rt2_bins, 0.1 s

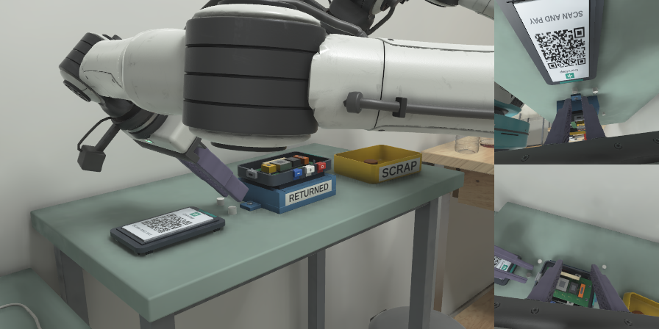R 501 44 100, 59 -5 -81, -11 -99 -2, 57. L 506 168 38, -19 -68 -71, 96 -27 0, 21. Base. Camera 97 722 257, 55 -80 -26, -83 -56 -3

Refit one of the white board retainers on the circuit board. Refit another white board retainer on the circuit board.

0 128 125 128 129 126 142 212 128 128 128 128 128 128 214 128 128 128
